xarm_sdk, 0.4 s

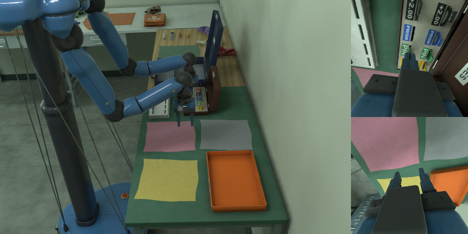R 489 -79 142, 0 0 -100, 100 1 0, 50. L 516 278 73, 0 0 -100, 100 0 0, 4. Base. Camera 505 -1400 1070, -4 83 -56, 100 1 -5
right.set_servo_cartesian([488.6, -79.1, 141.7, 179.8, -0.3, 90.4])
right.set_gripper_position(450)
left.set_servo_cartesian([515.8, 278.3, 72.7, -179.7, 0.0, 90.0])
left.set_gripper_position(36)
base.move(0.0, 0.0, 0.0)

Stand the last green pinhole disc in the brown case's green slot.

left.set_servo_cartesian([516.4, 278.4, 62.6, -179.9, 0.0, 90.0])
left.set_gripper_position(44)
base.move(0.0, 0.2, 0.0)
